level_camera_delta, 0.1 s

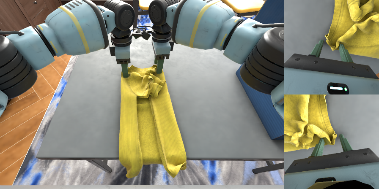R 66 397 430, 0 100 -6, -9 6 99, 51. L -67 398 411, 0 100 -5, 9 -5 -100, 52. Base. Head 0 54. Camera 415, 0 81 58, 100 0 0

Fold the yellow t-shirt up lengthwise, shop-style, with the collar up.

R500502500 L500501500 E500499
